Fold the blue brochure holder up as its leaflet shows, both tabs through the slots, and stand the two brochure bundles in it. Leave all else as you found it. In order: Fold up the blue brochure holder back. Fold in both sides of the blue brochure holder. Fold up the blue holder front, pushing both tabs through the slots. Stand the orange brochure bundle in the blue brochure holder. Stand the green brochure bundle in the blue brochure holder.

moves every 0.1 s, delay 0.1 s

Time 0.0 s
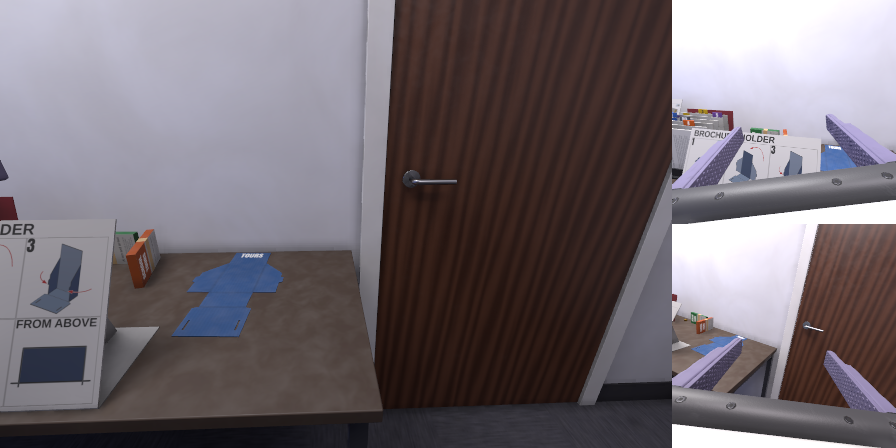C521 R584522294465507593593495535128e625589217 L390518332478507597596486522128e373579247 E507521

hold
E510508
E536526
E568550
E595570
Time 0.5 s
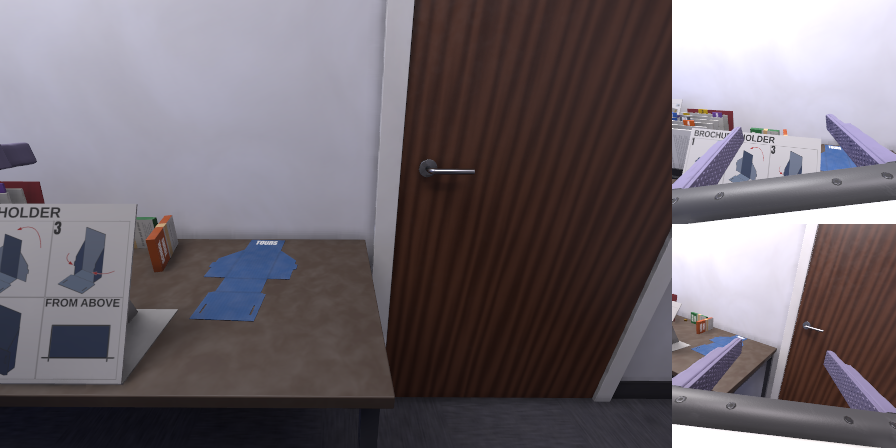C525 R589521287473507596596495528128e624588207 L399517341486507599598486515128e375578258 E512524

E604577
E593569
E563547
hold
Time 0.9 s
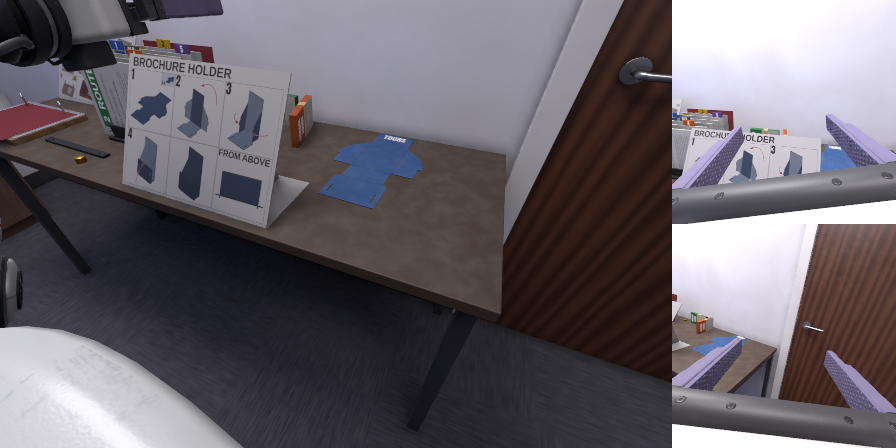C542 R606514249514507599599495486128e605581161 L454510375528507596595486474128e399571308 E536542

hold
hold
hold
hold
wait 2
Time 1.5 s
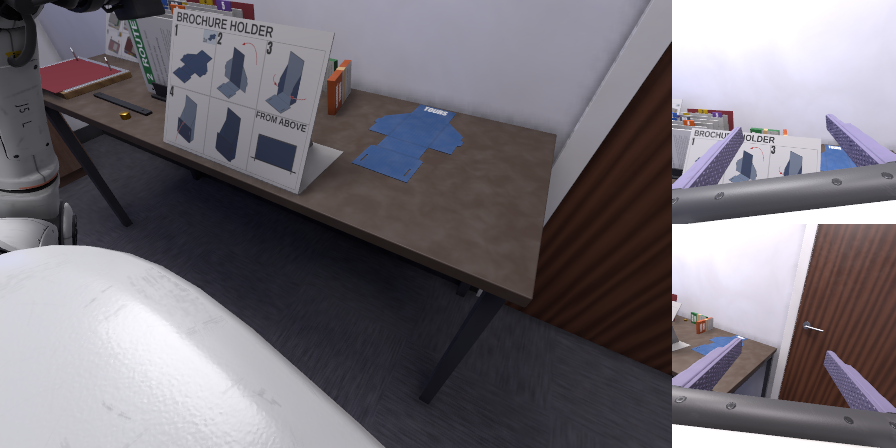C545 R607513242521507597598495479128e600580155 L465508379535507594593486467128e405569316 E540545

R500498500 L500498500
R500493500e500493500 L500493500e500493500
R500486500e499487501 L500487500e500487499
R500481500e499482501 L500481500e501482499
R500478500e501477499 L500477500e500477501
